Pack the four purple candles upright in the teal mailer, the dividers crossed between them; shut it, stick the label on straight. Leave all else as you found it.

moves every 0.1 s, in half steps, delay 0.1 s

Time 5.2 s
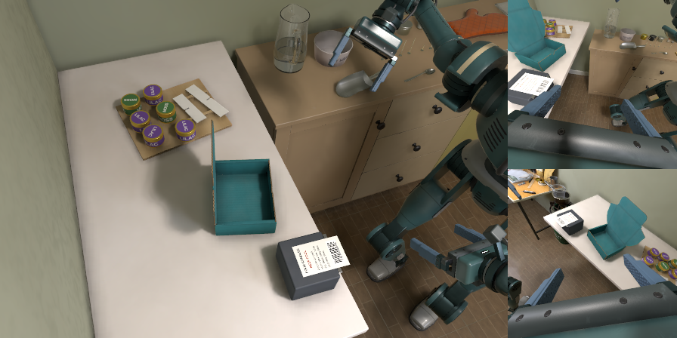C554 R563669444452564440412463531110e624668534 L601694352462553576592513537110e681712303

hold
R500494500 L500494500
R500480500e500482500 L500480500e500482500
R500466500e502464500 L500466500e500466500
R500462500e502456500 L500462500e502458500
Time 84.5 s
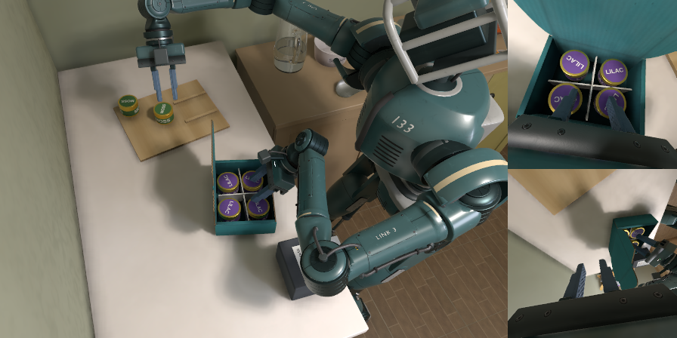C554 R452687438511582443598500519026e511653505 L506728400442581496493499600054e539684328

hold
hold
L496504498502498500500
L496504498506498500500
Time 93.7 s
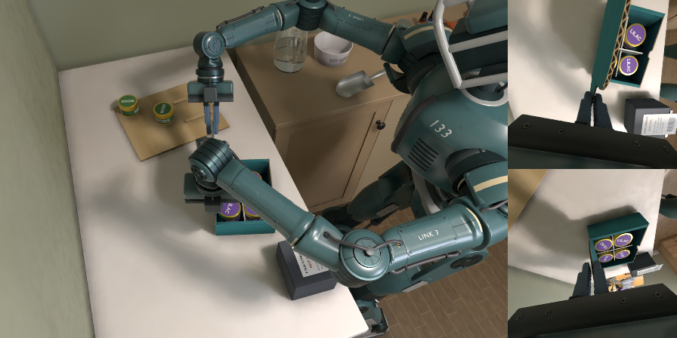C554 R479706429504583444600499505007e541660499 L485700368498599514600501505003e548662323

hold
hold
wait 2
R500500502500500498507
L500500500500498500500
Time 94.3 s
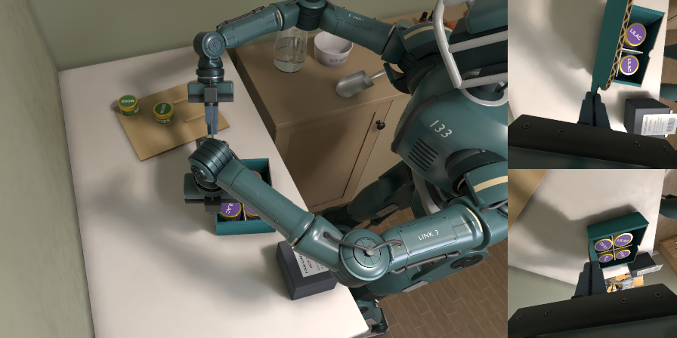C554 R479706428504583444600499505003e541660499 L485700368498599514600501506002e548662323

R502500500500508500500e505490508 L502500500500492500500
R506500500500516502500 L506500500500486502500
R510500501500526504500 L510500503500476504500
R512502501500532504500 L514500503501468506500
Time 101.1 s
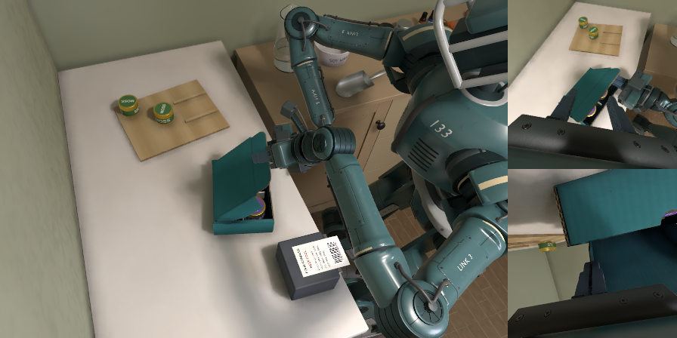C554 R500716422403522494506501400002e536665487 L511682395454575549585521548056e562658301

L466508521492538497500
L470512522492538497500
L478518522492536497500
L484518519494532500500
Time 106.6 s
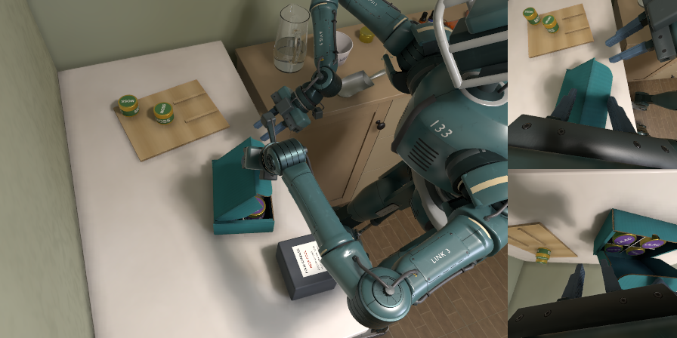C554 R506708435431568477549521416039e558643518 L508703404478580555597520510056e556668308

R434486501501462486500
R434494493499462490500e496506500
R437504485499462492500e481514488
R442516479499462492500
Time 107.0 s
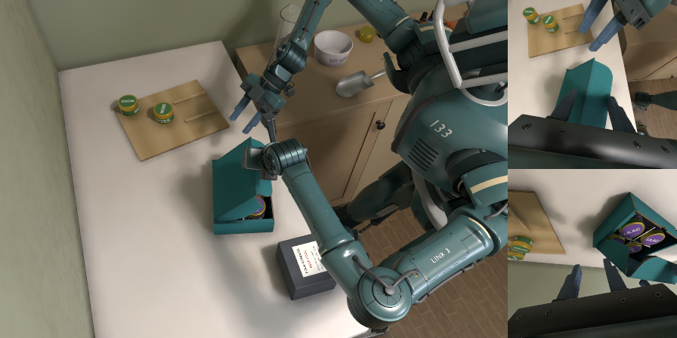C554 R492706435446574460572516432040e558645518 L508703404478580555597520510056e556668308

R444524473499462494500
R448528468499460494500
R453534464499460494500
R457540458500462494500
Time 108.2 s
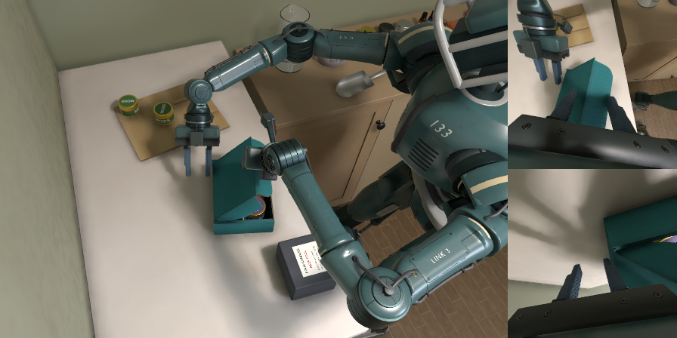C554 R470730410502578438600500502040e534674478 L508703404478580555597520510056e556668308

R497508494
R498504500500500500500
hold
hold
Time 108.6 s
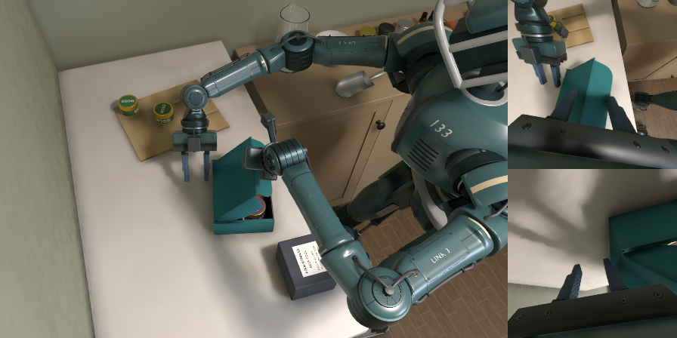C554 R469731409503579439600500505040e534675476 L508703404478580555597520510056e556668308

hold
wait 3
R496500500
hold
hold
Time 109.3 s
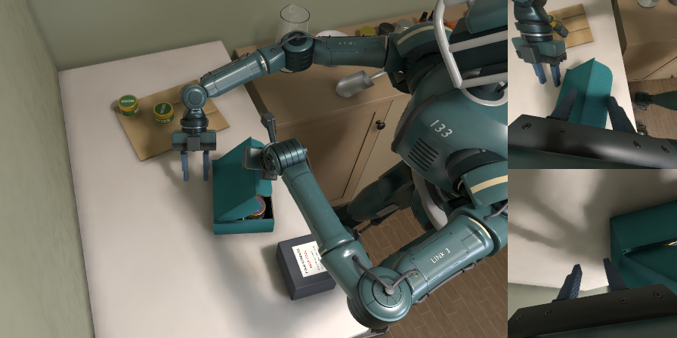C554 R469731409503579439600500505040e534675475 L508703404478580555597520510056e556668308

hold
R506500500500498500500
R512500503
R514500505500498500500e502490520
R514500505500498500500
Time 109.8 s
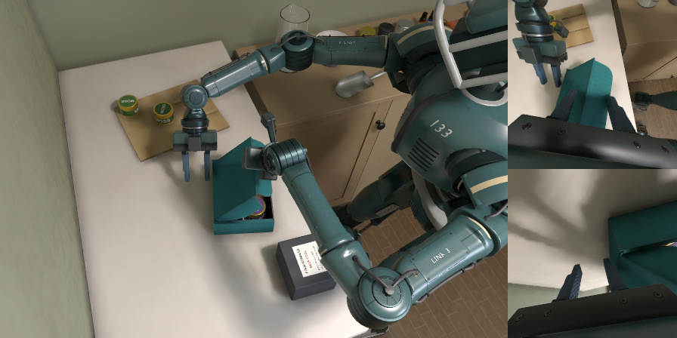C554 R470731410504579439600500506040e534674478 L508703404478580555597520510056e556668308

R508500503500498500500 L496508500500502500500
L492516501
R500500500 L492526501500502502500
L494530501500502502500
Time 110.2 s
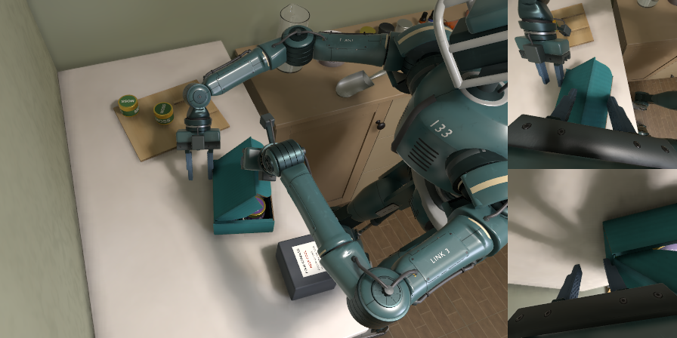C554 R472731410504579439600500507040e534674479 L507704404478580556597520509056e556669309

L496534500
L494534500
L494534500
L496534500
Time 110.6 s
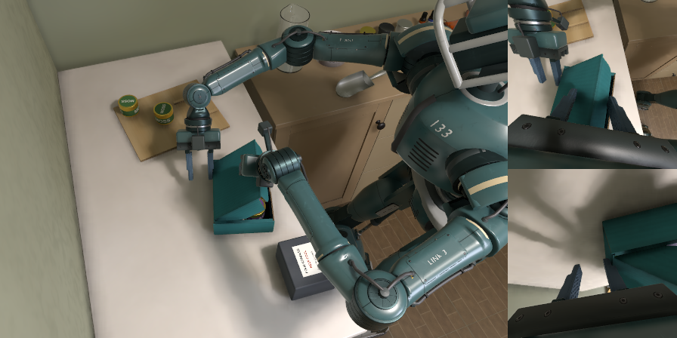C554 R472731410504579439600500507040e534674479 L506711404478580556598521508056e556672309

L498534500499500508500
L498534500497500514500
L502538500496500520500
L504538500496498524500
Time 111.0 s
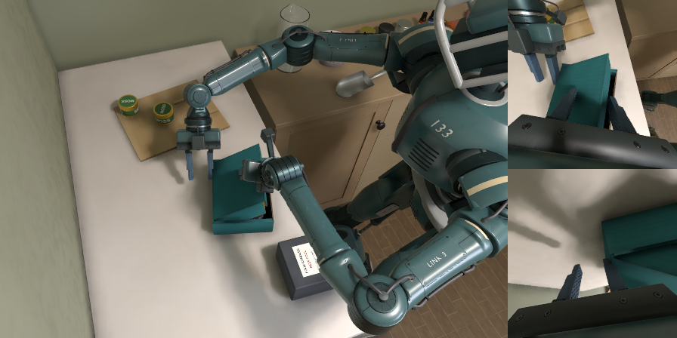C554 R472731410504579439600500507039e534674479 L507715404472578556596528508057e557675307

L508536501496498526500
L510530501496500524500
L516524501498500522500
L520518502499500516500
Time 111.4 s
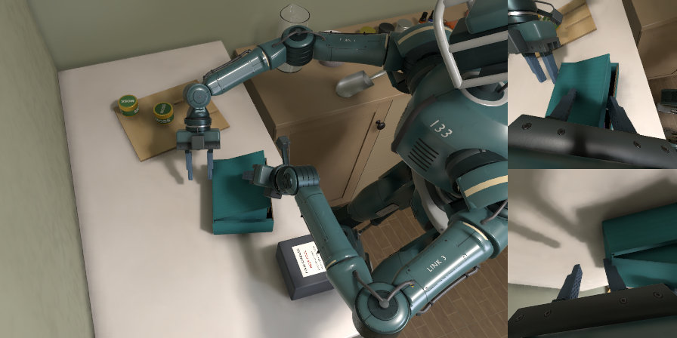C554 R472731410504579439600500507040e534674479 L509721405457573554588546508057e560679305

L520520502500502500500
L516522501499502484500
L512524501498502470500
L510522501499502462500e487484513
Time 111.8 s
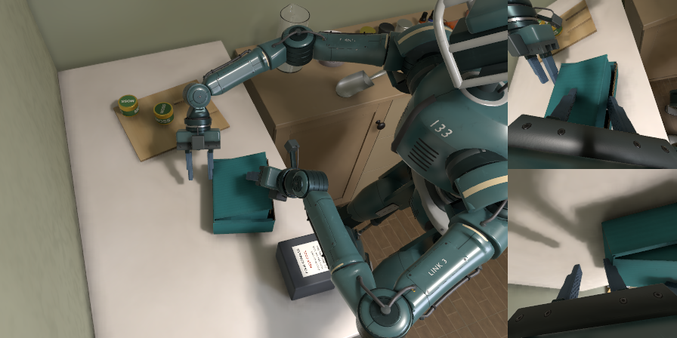C554 R472731410504579439600500507040e534674479 L511722405457572555588546508056e560679304

L508518501501500458500e484486519
L502512502501498462500e487492517
L500506502500500470500
L500502502502500478500
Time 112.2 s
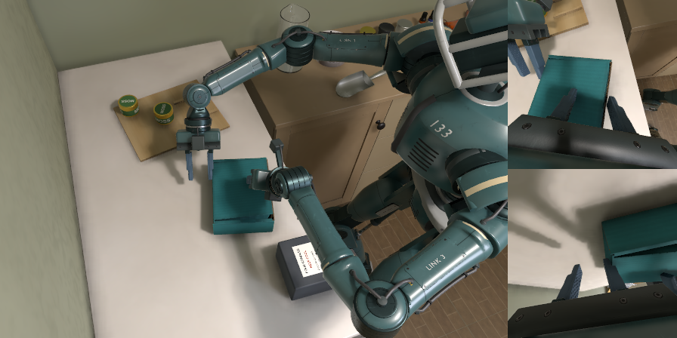C554 R472731410504579439600500507040e534673479 L512724405478580556597522508056e557677307

L500502502501500488500
hold
hold
L500508500501500490508
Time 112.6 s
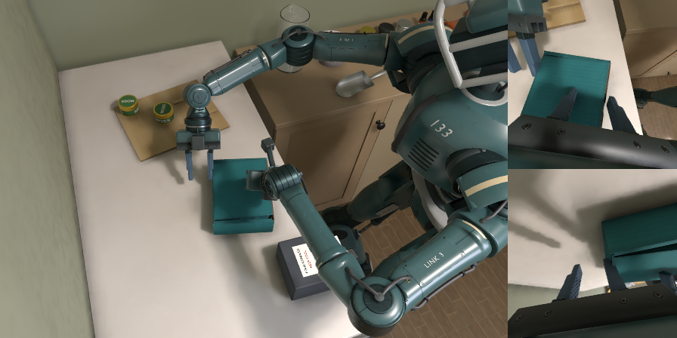C554 R472731410504579439600500507040e534673479 L512723404483581556599515508056e557677308

L502512502501500482500
L502514502502500472500
L504512502503500466500
L504514502502500470500
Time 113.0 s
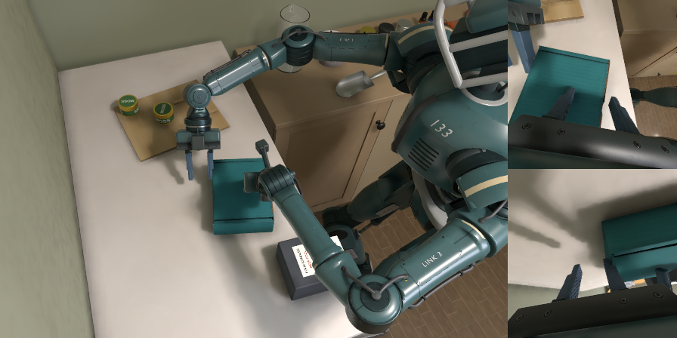C554 R472731410504579439600500507040e534673479 L512725404495582557600500509064e555679311

L506514502502500476500
hold
hold
hold
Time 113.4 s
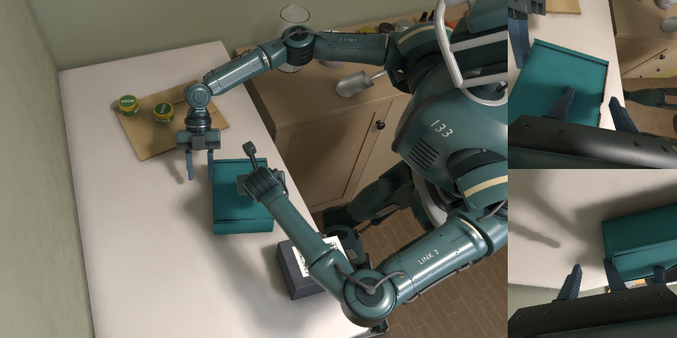C554 R472731410504579439600500507040e534673479 L512724404504581559599489509064e555679312

R498492502 L506508502
R496482506 L506496502
R495466512 L506476502
R493454515 L506456502
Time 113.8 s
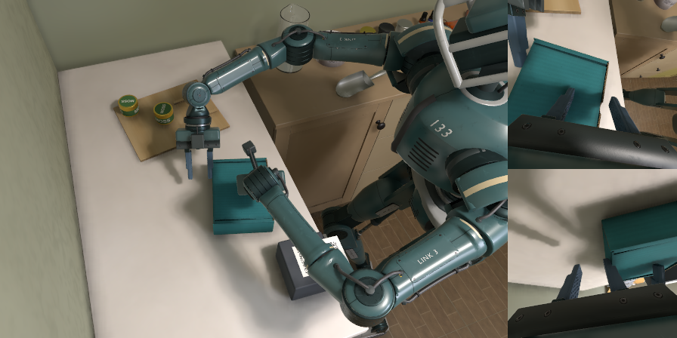C554 R471729411505579439600500507040e534672480 L512724405505581558599488509064e554678313

R493448517 L502454500
R492452519 L500468500
R495462514 L500484500500500498500
R495474508
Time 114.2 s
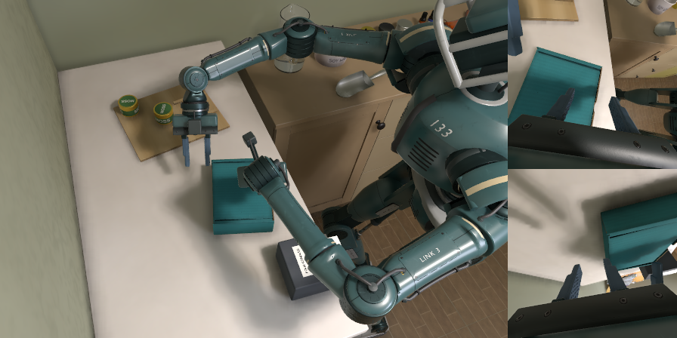C554 R470718415504579439600500507040e534667482 L513716405506581558599487509064e554675313

R498486504
hold
hold
hold
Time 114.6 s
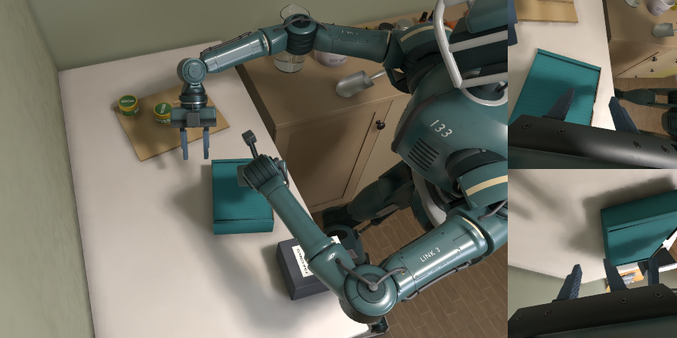C554 R469716415504579439600500507040e534667482 L513715405506581558599486508064e554675313

hold
hold
R500502500
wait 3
B497501502
B486505508
R502500498 B470510515
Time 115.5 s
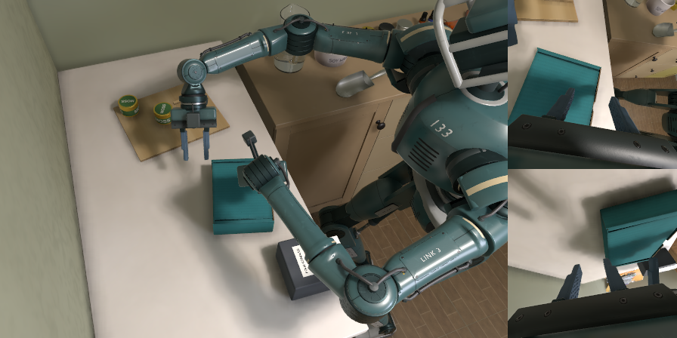C554 R471717414505579439600499508040e536667480 L514716403506581558599486509064e557675311

B456514522
B448516526
B447516527
B451515525
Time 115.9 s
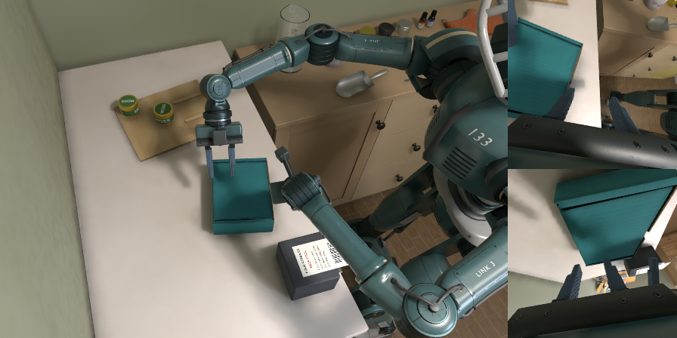C554 R493716398509579439599500515040e552667469 L536715391502581559598486516064e585675303

B462512520
B476508512
hold
hold
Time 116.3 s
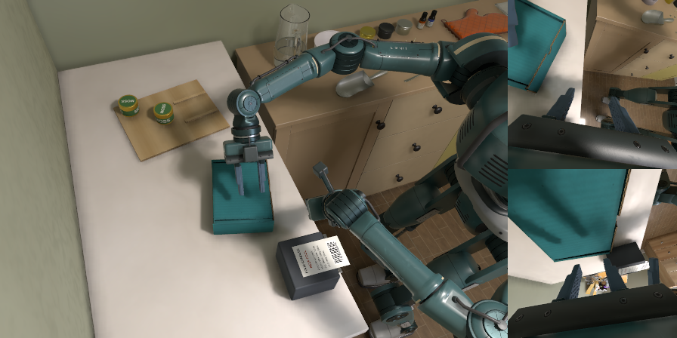C554 R505716390511579440598500519040e561667464 L550715385499581559597486520064e601675298

hold
hold
hold
hold
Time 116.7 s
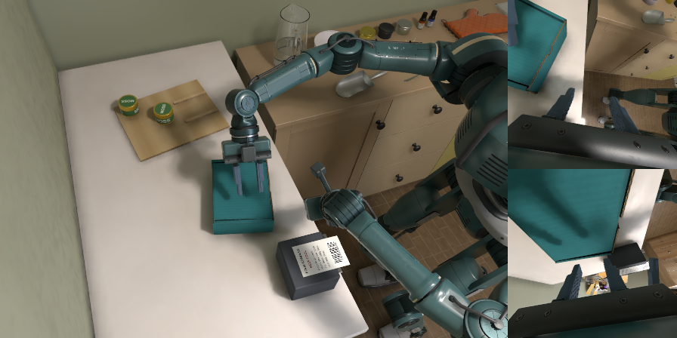C554 R504716390512579440598500519040e561667464 L548715385499581559597486520064e600675298

hold
R493500511500506500460 L500500496496498506472
R484500523502512500500 L503498490491496511500
R472500542502522500500 L507498483482492519500
R463500553504530500500 L510500479478488522500
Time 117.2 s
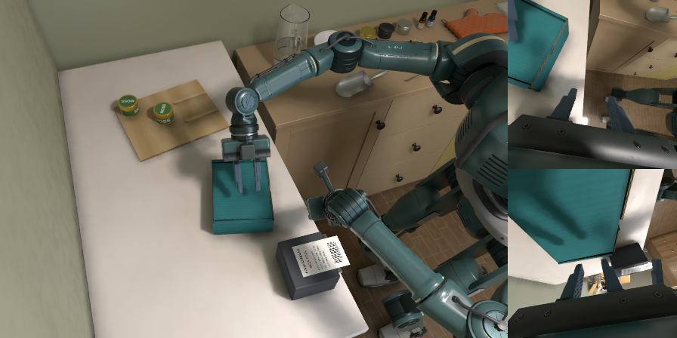C554 R502716393508579440599500513024e561667468 L549715384494583555597493523047e602672296

R459502561504532500500 L512500477476488526500
R457500561504532498500 L514500477476488526500
R457502561504532498500e508490527 L514500475476488526500
R459500559502532500500e506486527 L516502475476488526500
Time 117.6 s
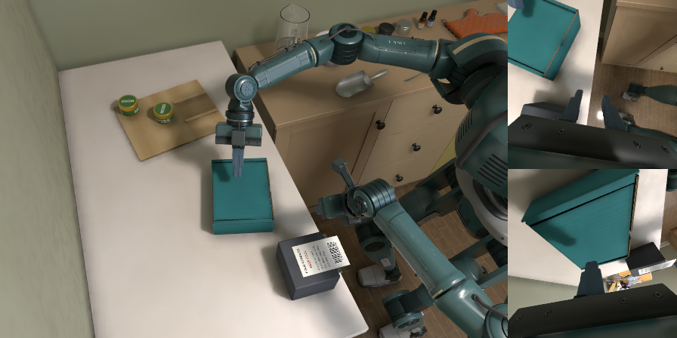C554 R493716406494581442599499489000e563665474 L552715379473588538594515531036e604666293

R470500544502524500500 L516502473476488526500
R482502529502516500500 L516502473474488524500
R489500513502508500500 L514500473474488524500
R493500509500504500500 L514500475474488526500
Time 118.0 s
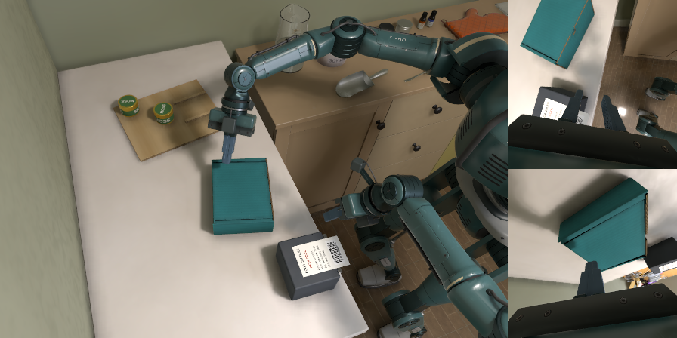C554 R488717414485582445596500474000e563664477 L555716373454587518586538534036e605662293

L514500473476488526500
L514498473474490524500
L512498473474490524500
L510498473474490524500e482488525
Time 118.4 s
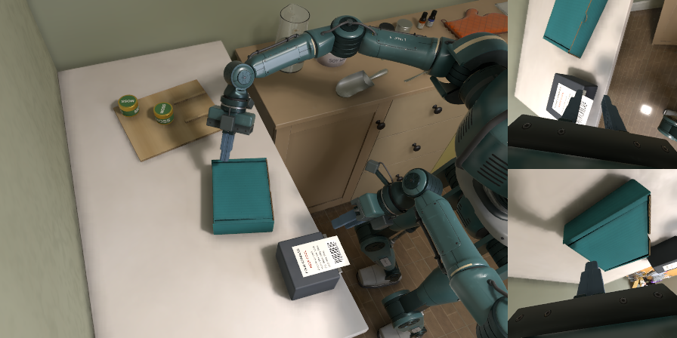C554 R487716415485582445596500473000e563664477 L558715367438578499574559531036e602660296

L510500471474490524500
L510500471474488524500
L512500473474488524500e474490542
L512498475474490524500e472474550
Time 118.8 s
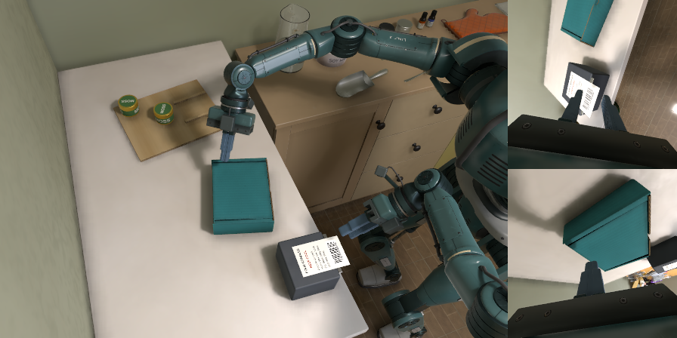C554 R487717415485582445596500473000e563664477 L560716361426564480560577524036e598659302

L508498481478492518500e476476544
L505498488487494511500e485484533
L505502492494496505500e492490523
L502500496496498504500e494488520
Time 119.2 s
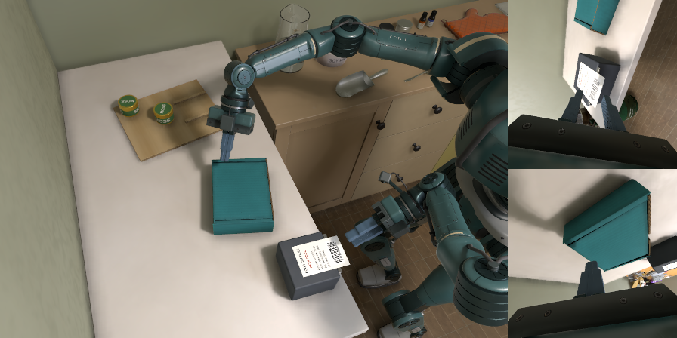C554 R487717415485582445596500473000e563665477 L562715358420551468549586516036e594655309

Le495488512
hold
hold
hold
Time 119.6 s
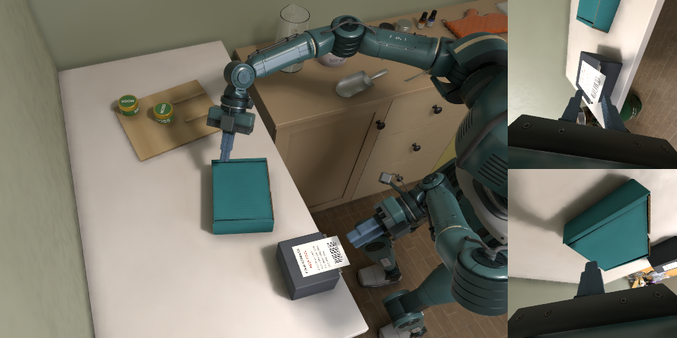C554 R487716415485582445596500473000e563664477 L562715357420550467548587515036e594653311

hold
hold
hold
R500498500
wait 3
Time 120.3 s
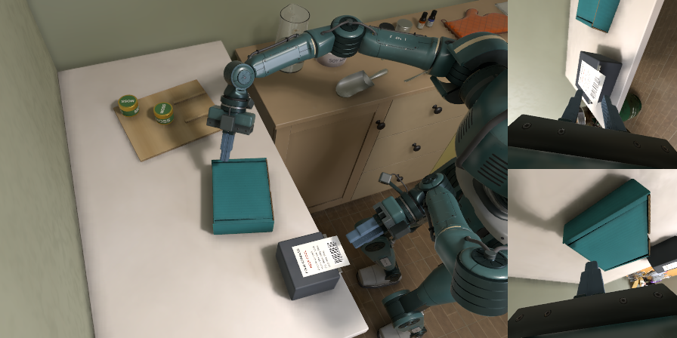C554 R487716415485582445596500473000e563664477 L562715357420550467548586515036e594653311

L496508498
L492514495e500492506
L489522493e497484512
L485524493e497492508
L479518492500502500500
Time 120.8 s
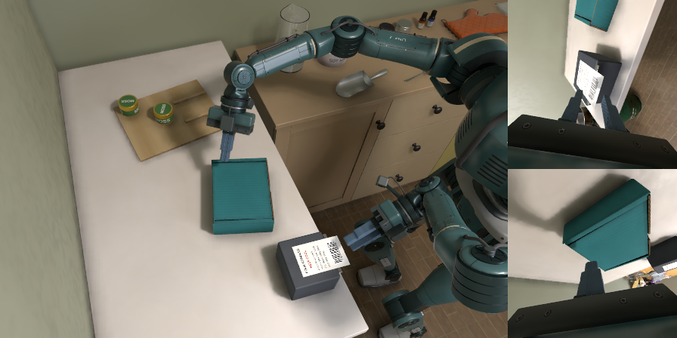C554 R487716415485582445596500473000e563664478 L560719356420550467548587515036e593652312

L475508490
L479500492
L484498497
L492498497
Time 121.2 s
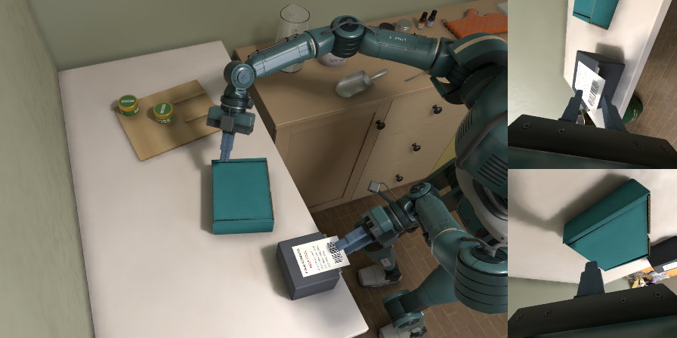C554 R487716415485582445596500473000e563664478 L556720355420550467548587514036e594651311

hold
L500500500
L500500500500500500464
hold
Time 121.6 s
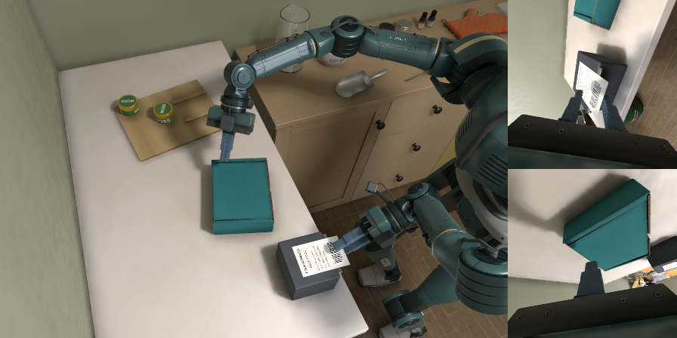C554 R487716415485582445596500473000e563664478 L555720354420550467548587514034e594651310

L500500500
hold
hold
hold
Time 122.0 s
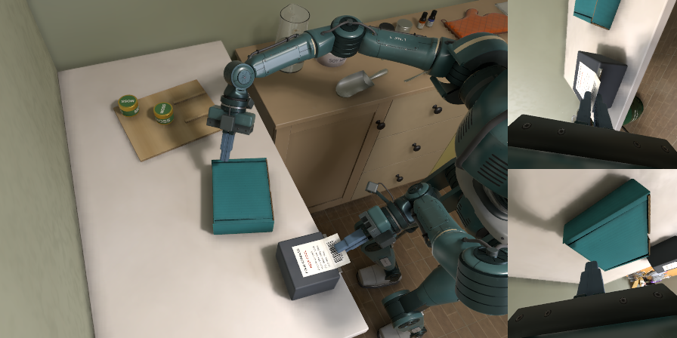C554 R487716415485582445596500473000e563664478 L555720354420550467548587514002e594651310

hold
hold
L502496502
L504484502
L502468502
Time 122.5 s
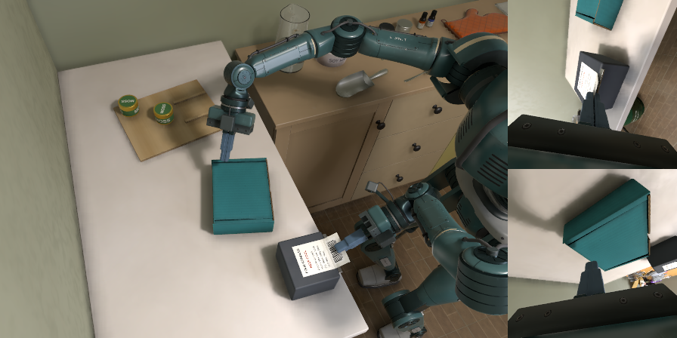C554 R487716415485582445596499473000e563664478 L555719354420549467547587515000e595650310

L504458502
L500452500
L498456500
L489462509
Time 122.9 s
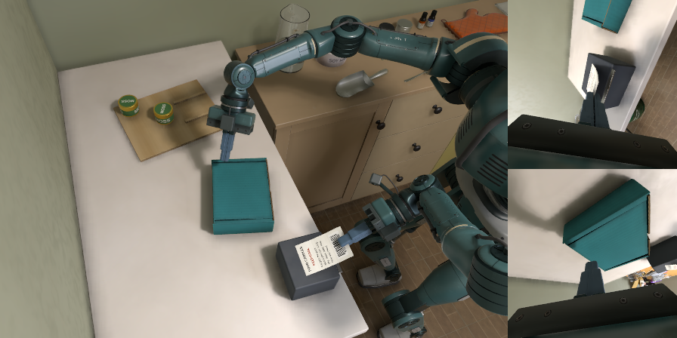C554 R487716415485582445596500473000e563664478 L555710355420550467548587514000e598644308

L476468522500502502500
L452480542500506504500
L433492557498508504500e478496550
L422502570498508504500
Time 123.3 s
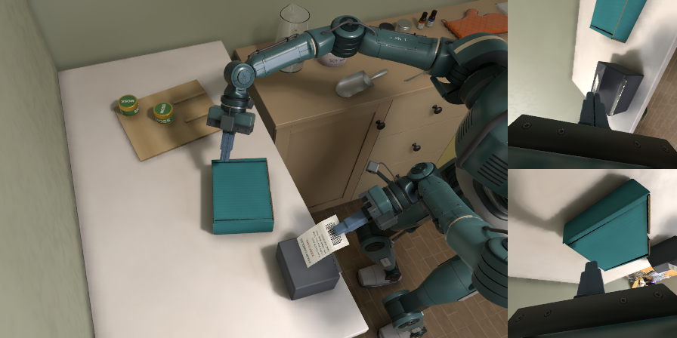C554 R487716415485582445596500473000e563664478 L548704361418549469547587513000e595642314

L418504575500508506500
L415506577500510506500
L415506577500510506500
L415506577500510506500
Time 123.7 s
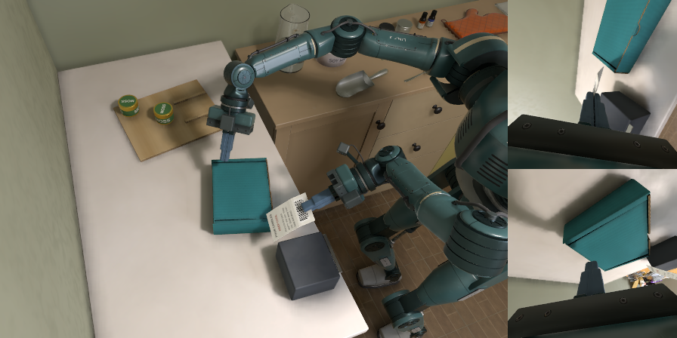C554 R487716415485582445596500473000e563664478 L530705376415545473545589509000e589646328

L415504577500510506500
L415506577500510506500
L420506574500510506500
L437504557500510504500
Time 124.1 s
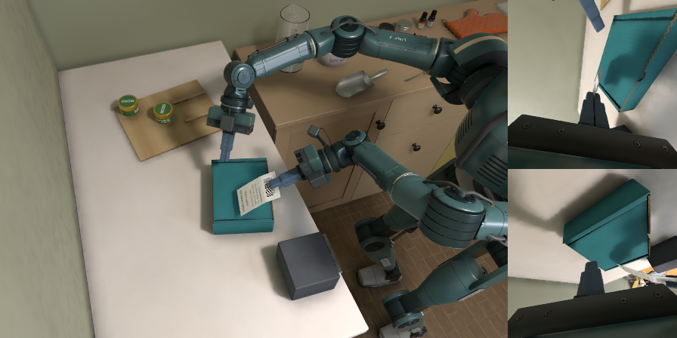C554 R487716415485582445596500473000e563664478 L512706392412542479542591506000e586653343

L459502539
L476502522500504502500
L487500513
L494500505
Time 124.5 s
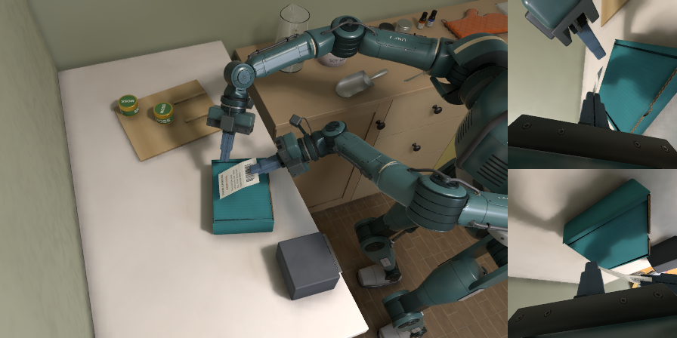C554 R487716415485582445596500473000e563664478 L504707400410540482540591504000e585656349

hold
L500502500
hold
hold
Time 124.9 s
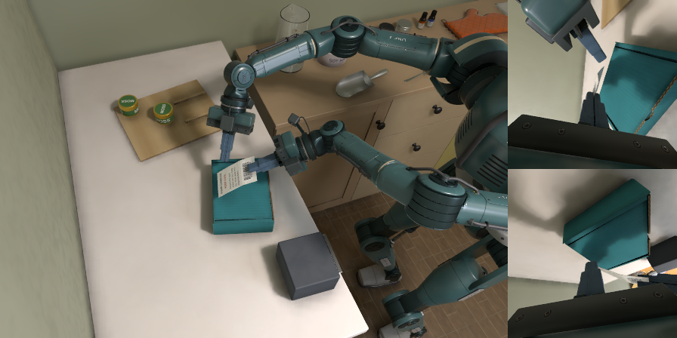C554 R487716415485582445596500473000e563664478 L504707400410540482540591504000e585657349

hold
L500506500
L502512498500502500500
L504522498
